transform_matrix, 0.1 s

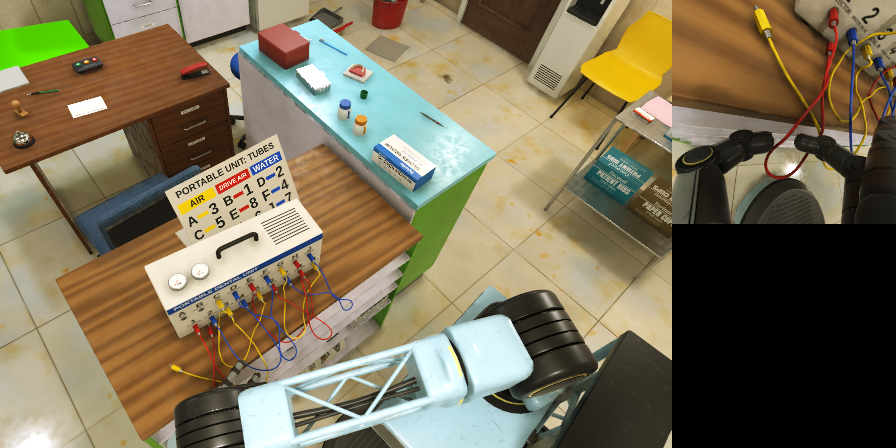R 538 366 -26, 59 -46 -66, -11 -86 50, 24, tips 0 -24 158, 30 122 160, 0 23 160, -30 125 157. Base. Camera 147 449 1303, 36 -47 -80, -70 -71 9
matrix: 0.797 -0.112 0.594 0.538 0.221 -0.861 -0.458 0.366 0.563 0.497 -0.661 -0.026; gripper: 0.024; thumb: 0.000 -0.024 0.158; index: 0.030 0.122 0.160; middle: 0.000 0.023 0.160; ring: -0.030 0.125 0.157
base: 0.000 0.000 0.000

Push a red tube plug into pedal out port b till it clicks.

matrix: 0.796 -0.110 0.595 0.538 0.222 -0.862 -0.456 0.366 0.563 0.495 -0.662 -0.025; gripper: 0.023; thumb: 0.000 -0.023 0.158; index: 0.030 0.125 0.156; middle: 0.000 0.022 0.160; ring: -0.030 0.125 0.156
